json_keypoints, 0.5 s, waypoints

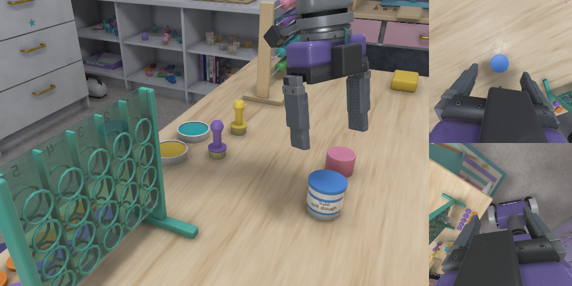R 423 73 260, 0 0 -100, 0 -100 0, 94. L 308 707 135, 26 4 -97, 17 -99 0, 94. Camera 703 414 387, -82 26 -50, 31 95 -1
{"right": {"points": [423.3, 72.9, 379.9, 423.3, 129.9, 259.9, 423.3, 15.9, 259.9]}, "left": {"points": [277.3, 702.5, 250.7, 317.6, 651.5, 135.0, 298.4, 763.5, 134.7]}}

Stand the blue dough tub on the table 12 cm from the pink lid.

{"done": true}
